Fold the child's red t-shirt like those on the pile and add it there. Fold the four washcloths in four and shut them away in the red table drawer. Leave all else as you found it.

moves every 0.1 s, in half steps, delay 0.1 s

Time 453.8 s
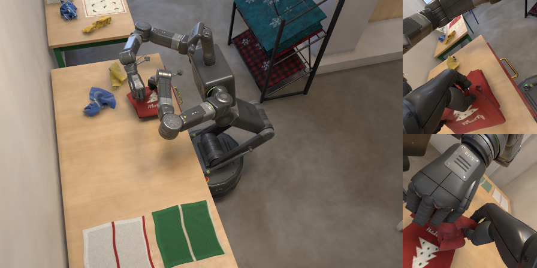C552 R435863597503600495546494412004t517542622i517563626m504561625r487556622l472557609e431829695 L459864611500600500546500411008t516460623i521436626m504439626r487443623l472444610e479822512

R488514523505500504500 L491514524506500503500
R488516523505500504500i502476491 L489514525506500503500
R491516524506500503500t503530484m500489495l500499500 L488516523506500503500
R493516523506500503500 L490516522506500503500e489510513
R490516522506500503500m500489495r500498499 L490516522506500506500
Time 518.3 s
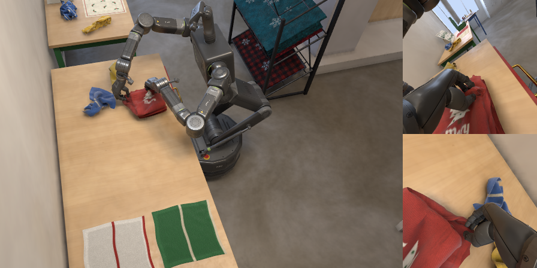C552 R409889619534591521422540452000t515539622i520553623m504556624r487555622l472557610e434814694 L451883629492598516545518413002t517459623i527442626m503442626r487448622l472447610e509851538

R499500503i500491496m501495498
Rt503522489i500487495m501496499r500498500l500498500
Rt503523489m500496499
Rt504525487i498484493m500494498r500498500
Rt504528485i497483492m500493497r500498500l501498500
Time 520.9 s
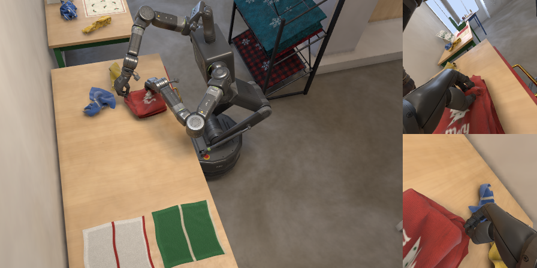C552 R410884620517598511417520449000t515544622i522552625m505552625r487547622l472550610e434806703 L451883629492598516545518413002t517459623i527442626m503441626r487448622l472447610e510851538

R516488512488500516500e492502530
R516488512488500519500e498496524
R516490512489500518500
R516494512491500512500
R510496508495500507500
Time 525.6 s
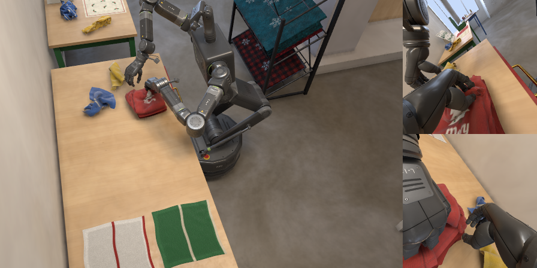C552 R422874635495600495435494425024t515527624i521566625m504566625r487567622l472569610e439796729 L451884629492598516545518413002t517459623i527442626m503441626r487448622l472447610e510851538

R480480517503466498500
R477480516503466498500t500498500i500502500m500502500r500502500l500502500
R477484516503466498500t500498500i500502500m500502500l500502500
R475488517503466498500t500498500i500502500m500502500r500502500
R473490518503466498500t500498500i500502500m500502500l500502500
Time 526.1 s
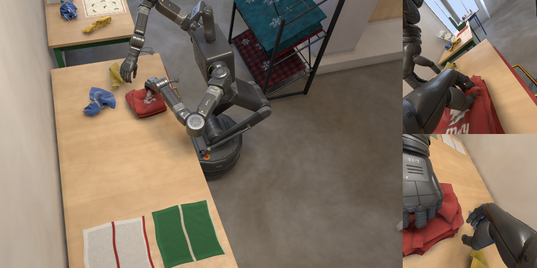C552 R417869638499600498458497409031t515524624i521570625m504570625r487571622l472572610e439798736 L451883629492598516545518413002t517459623i527442626m503441626r487448622l472447610e510851538

R477494516503472498500
R482496513504478500500
R492498507503488501500
hold
R501498502
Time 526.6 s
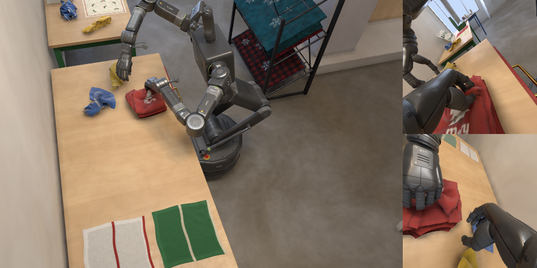C552 R412868641500600500478500402034t515522624i521572625m504572625r487572622l472574610e436806739 L451884629492598516545518413002t517459623i527442626m503441626r487448622l472447610e510851538

hold
hold
L500496504497500499500
L498494508496500498500
L496492514494500497500
L495494515494500497500
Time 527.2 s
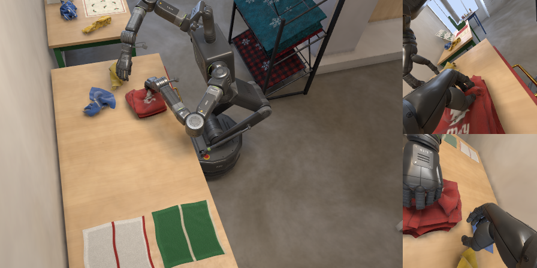C552 R412868641500600500478500402035t515522624i521572625m504572625r487572622l472574610e436806739 L450883630493599514546516412002t517459623i527442626m503441626r487448622l472447610e507850539

L495494512492500498500t502475488i493517493m501510496r500499500l500498500
L496498509491500496500t500492497i494508497m501504498r500495500l500495500
L498498508491500496500t499507501i495498499m500498499r500492500l499490500
L498500508493500495500i497500499m500499499r500494500l500495499
L498500508493500495500t500512501i498494499m500494499r500491500l501494500
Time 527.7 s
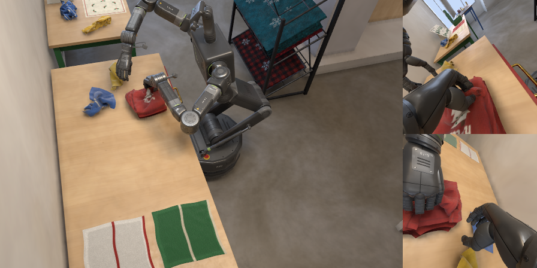C552 R412868642500600500478500402035t515522624i521572625m504572625r487572622l472574610e436806739 L449883632496600507546508412007t515463623i522441625m504440625r487442622l472440610e501848542

L498500508491500496500t500507501i499497500m500497500r500496500l501496500
L498500508491500496500t500512500i500492500m500493500r500492500l500491500
L500500507493500495500t500504500i500497500m500497500r500497500l500495500
L499500505t500505500i500493500m500493500r500493500l500492500
L497500506497500499500t500501500i500497500m500497500r500496500l500496500
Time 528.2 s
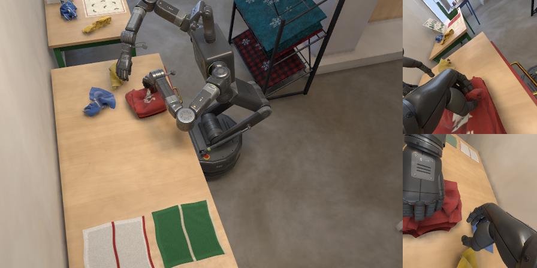C552 R411868642500600500478500402035t515522624i521572625m504572625r487572622l472574610e436806739 L449883633500600501546501411027t515475624i521434625m504434625r487433622l473432609e497847544

L498500508497500499500t500505500i500493500m500493500r500493500l500493500
L498500508497500499500t500502500i500497500m500497500r500497500l500497500
L498500508497500499500t500506500i500493500m500493500r500494500l500494500
L498500508t500502500i500498500m500497500r500498500l500498500
L498500508497500499500t500508500i500493500m500493500r500493500l500493500
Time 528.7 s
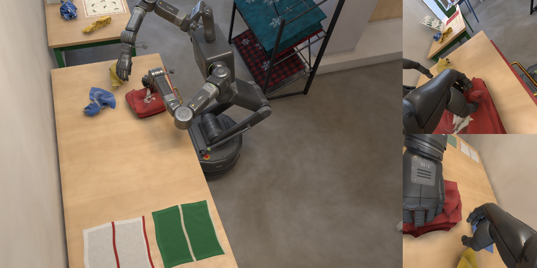C552 R411868642500600500478500402035t515522624i521572625m504572625r487572622l472574610e436806739 L448884635501600498546498411040t515481624i521425625m504425625r487425622l473423609e494846547

L498500508t500504500i500498500m500498500r500497500l500497500
L498500508497500499500t500510500i500493500m500493500r500493500l500493500
L498500508t500503500i500498500m500498500r500498500l500498500
L498500508497500499500t500508500i500493500m500493500r500493500l500494500
L500498507t500501500i500498500m500498500r500497500l500498500
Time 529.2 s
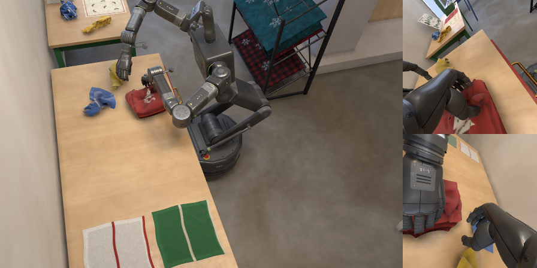C552 R411868642500600500478500402035t515522624i521572625m504572625r487572622l472574610e436806739 L447884637502600496546496411056t515489624i521419625m504419625r487419622l472416610e491846549

L499492505500500500500t500504500i500495500m500495500r500495500l500496499
L499482505504500502500
L500468504506500503500
L502458503506500503500t500499500i500501500m500501500r500501500l500500501
L502456499504496502500i500501500
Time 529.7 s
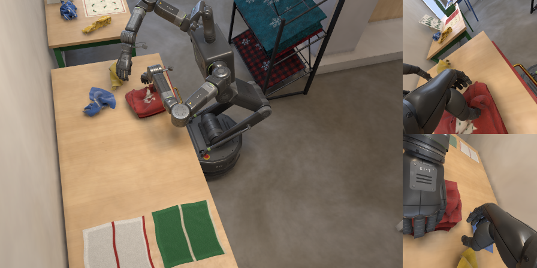C552 R411868642500600500478500402035t515522624i521572625m504572625r487572622l472574610e436806739 L446881638501600498546497411065t515494624i521414625m504413625r487413622l472411609e491845549

L502458496504490502500t500496500i500503500m500503500r500503500l500504500
L508462486501484502500t501495500i500503500m500501500r500506500l500507500
L514464473500482500500t501486499i500508500m500503500r500506500e523474480
L520466458500480500500t500496500i500503500m500504500r500503500l500501500e537474469
L524468446500480500500t500491500i500506500r500504500l500503500
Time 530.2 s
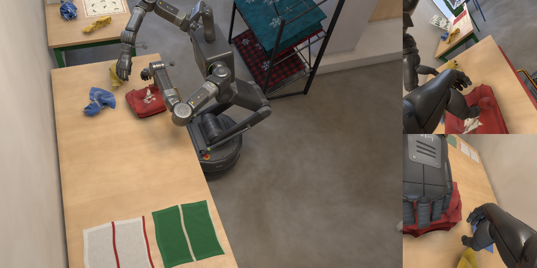C552 R411868642500600500478500402035t515522624i521572625m504572625r487572622l472574610e437806739 L447871635500600500555500417051t515484624i521420625m504417625r487420622l472418609e495839545

L529468434500480500500t500501500i500501500r500502500l500502500
L533468425500480500500t500499500i500504500m500505500r500504500l500504500
L538468415500480500500
L540470410500482500500t500497500i500502500m500501500r500503500l500503500
L537476421499484498500t501483497i500507499m500502499
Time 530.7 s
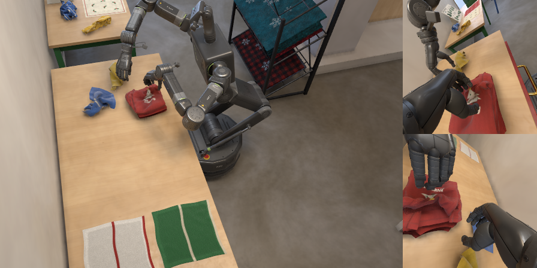C552 R411868642500600500478500402035t515522624i521572625m504572625r487572622l472574610e436806739 L454864619499600500568501426044t515482624i521424625m504423625r487423622l472421609e509836536

L527482440499488498500t500499500i500501500m500501500
L516490468t501489498i500507499m500505499
Lt499508502i500498501m500502501
hold
Lt499508501
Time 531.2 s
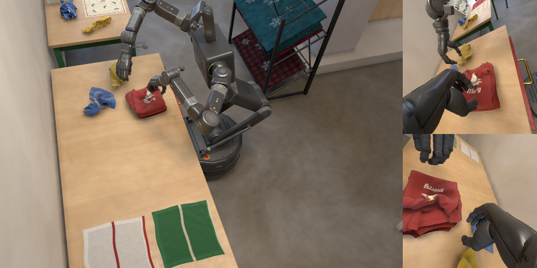C552 R412868641500600500478500402035t515522624i521572625m504572625r487572622l472574610e436806739 L460861606500600500574500432030t516473623i521430625m504426624r487425622l472423609e524835531

hold
Li500499500
hold
L499496503
hold
hold
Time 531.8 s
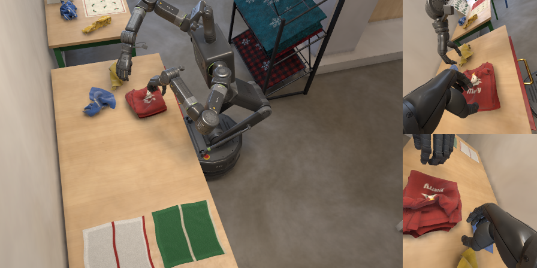C552 R412868641500600500478500402035t515522624i521572625m504572625r487572622l472574610e436806739 L459861606500600500574500432040t515481624i521426626m504426625r487425622l472423609e523835531

hold
R508498493498506501500 L504498495
R514498487498514501500e506474483 L506496487
R522498478498522501500 L510494478
R526498473497530502500 L512494472
R527500470497534502500 L512494470
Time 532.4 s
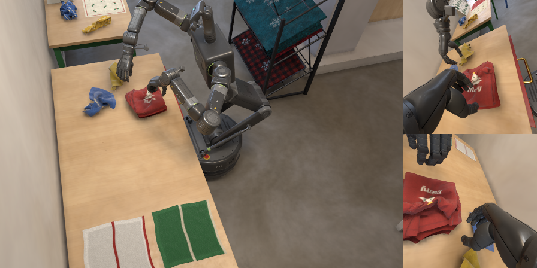C552 R413868639500600500470500405035t515522624i521572625m504572625r487572622l472574610e438802737 L460860604500600500574500432040t515481624i521426626m504426625r487425622l472423609e525835531

R525500471497534502500 L511494471
R523500472498534504500 L510494473
R523502475498536504500e507478457 L508494474e530492496
R522502478497536502500 L509494476
R520504479497536502500 L508494479
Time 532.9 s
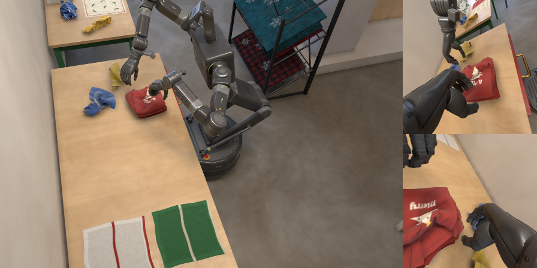C552 R419869632496600498444497417035t515522624i521572625m504572625r487572622l472574610e441791726 L462859597500600500574500432040t515481624i521426626m504426625r487425622l472423609e533835529

R518502480497534502500 L507494484
R517502481497534502500 L507494484
R514504485495534503500 L505496485
R513506490497536502500 L506496487
R509506492497534502500 L505496493
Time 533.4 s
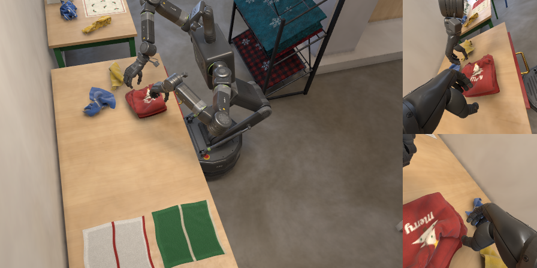C552 R423870626494600497423493437035t515522624i521572625m504572625r487572622l472574610e442789716 L464858592500600500574500432040t515481624i521426626m504426625r487425622l472423609e538834529

R508506493497534502500 L504496495
R507508496498530504500e493516467
R504510500499526503500e482532478 L502498499
R501514502498516501500e480536489
R499518503e480534498 L501496502
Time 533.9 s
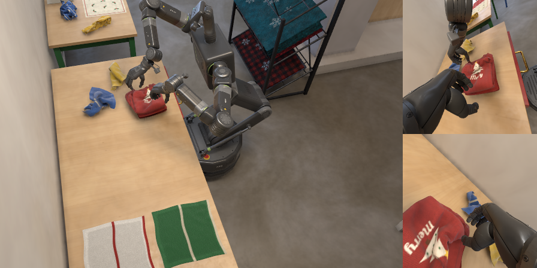C552 R425873625491600497408490461035t515522624i521572625m504572625r487572622l472574610e440794707 L465858590500600500574500432040t515481624i521426626m504426625r487425622l472423609e540835529

R502522503
R504528502e484532496
R501532502e478544499
R501534502
R499528503
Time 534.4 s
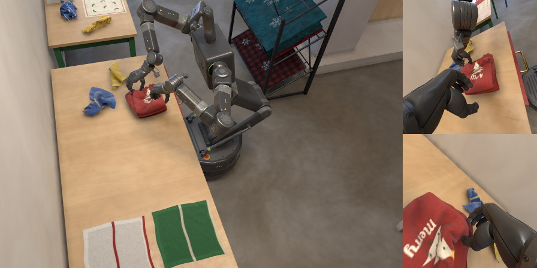C552 R425879625491599496408490463035t515522624i521572625m504572625r487572622l472574610e436800707 L465858590500600500574500432040t515481624i521426626m504426625r487425622l472423609e540835529

R502520503
R504510502
hold
Rt500499500
hold
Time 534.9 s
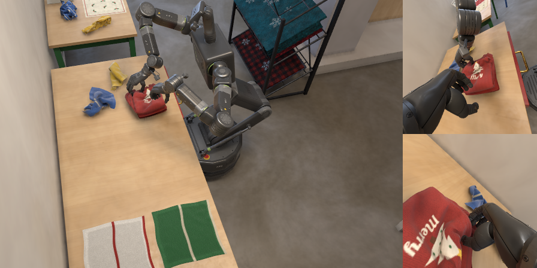C552 R425884625491599496408490463035t515522624i521572625m504572625r487572622l472574610e435804706 L464858590500600500574500432040t515481624i521426626m504426625r487425622l472423609e540834529

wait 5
Rt501500500
hold
hold
Rt500502500i500498500m500498500r501498500l500499500
Rt500509498i500495499m500497499r501494500l500494500
Rt501521495i500490498m500494499
Rt503527491i500486496m500492497r500495500l500495500
Rt503523492i500487497m500493498l500497500
Ri499491498m500494499r500496500l500496500
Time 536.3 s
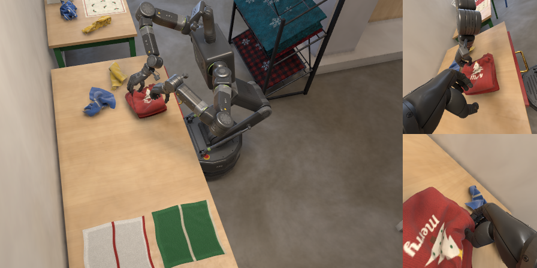C552 R425884625491599496408490463004t517543619i521560623m504564623r488566622l472568610e435804706 L464858590500600500574500432040t515481624i521426626m504426625r487425622l472423609e540834529

Ri499492498m500495500r500496500l500496500
Rt501509497i499491498m500495500r500495500l500495500
R499500503t501511496i500490497
Rt501512496i500489497m501495499r500497500l501496500
Rt501510497i500490497r500497500l501497500
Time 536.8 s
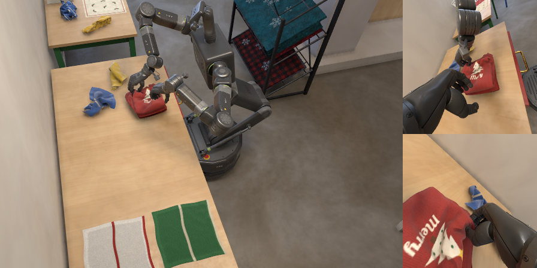C552 R425884625491599496408490463000t517545620i521560624m504560624r488560622l472562610e435804706 L465858590500600500574500432040t515481624i521426626m504426625r487425622l472423609e540834529

R501498502t500505499i500492498m500497499r500497500l500497499
Rt501510496i499488497m500495499r500497500
Rl500498500
Rt502519490i499483494m500492497
Rt503524487i500481492m500491496r500498500l500498500
Rt503526486i500480492m500491496
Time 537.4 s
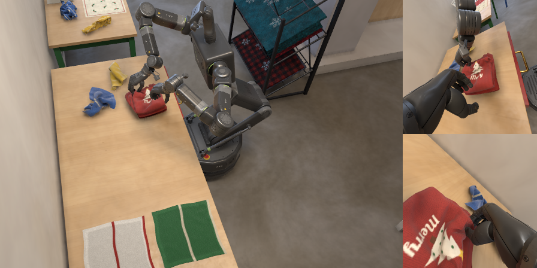C552 R424884625491599496408490463000t517544621i521560625m504558624r488555622l472557609e435805706 L464858590500600500574500432040t515481624i521426626m504426625r487425622l472423609e540834529

Ri499479491m501491496l500498500
Rt502526485m501491496r500499500
Rt502526485m501491496r500498500l500498500
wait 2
Rm501490496
R501496502i492480492
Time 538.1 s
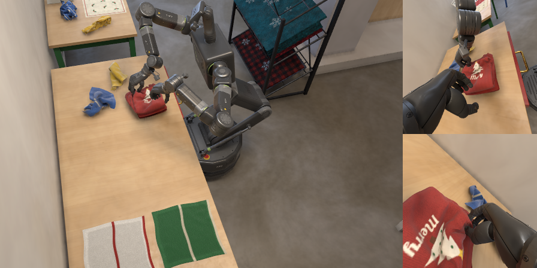C552 R424884625491599496408490463000t519546621i528558625m504556624r488552622l472554609e435805706 L464858590500600500574500432040t515481624i521426626m504426625r487425622l472423609e540834529

R501490502t501527485
R499484503i494478491r500499500l500499500
R499480503
R497480502i499476489m500490495
R492482502t502527484i495476490r500499500l501499500
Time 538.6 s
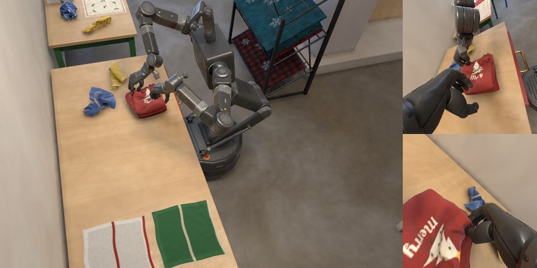C552 R424881625491599496408490463000t518546621i525559626m504556625r488551622l472554609e435804707 L464858590500600500574500432040t515481624i521426626m504426625r487425622l472423609e540834529

R488486503
R484490505
R481492504i499475489l500499500
R481494504t504528484m502490495
R487496505
